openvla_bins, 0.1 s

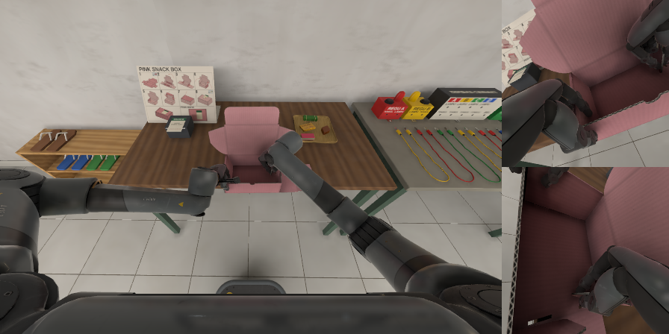R 87 14 776, 23 62 75, -75 -38 55, 0, tips 9 33 123, 23 43 122, 6 45 64, -14 43 55. L -99 65 695, 17 58 79, 14 78 -61, 13, tips 17 -24 124, 25 -64 125, 6 -44 72, -13 -41 64. Base. Head 0 52. Camera 1426, 0 -63 -78

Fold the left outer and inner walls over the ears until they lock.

128 128 128 128 128 128 0 128 128 128 128 128 128 128 128 128 128 128 128 127 128 129 127 121 134 32 128 129 128 128 128 128 128 128 128 128 128 128 128 128 128 128 128
